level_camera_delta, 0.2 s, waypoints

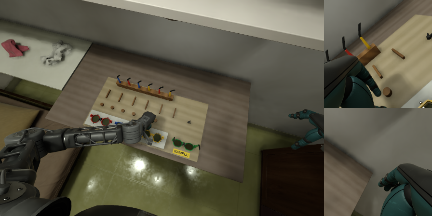R 477 479 99, 0 100 0, 30 0 96, 96, tips 15 -12 123, 21 106 124, 4 106 125, -13 107 122. L -62 742 191, 1 100 -1, -44 0 -90, 11, tips 15 -29 124, 15 -65 125, 7 -44 74, -10 -40 66. Base. Head 17 69. Camera 820, 0 93 36, 100 0 0

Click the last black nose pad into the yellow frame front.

R500500500500500500500t500500500 L563504506500483501501t500500500i500499500m500500499r500500500
